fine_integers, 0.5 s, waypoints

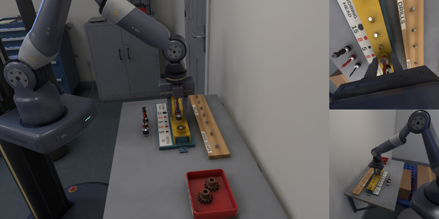R 513 179 70, 0 0 -100, 87 50 0, 37. Base. Camera 815 -479 502, -41 76 -50, 90 44 -7
51268,17876,6968,-15747,-27154,30,3729,0,0,0

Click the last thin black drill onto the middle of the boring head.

50286,16921,15812,-15747,-27154,31,3729,9,-1,1
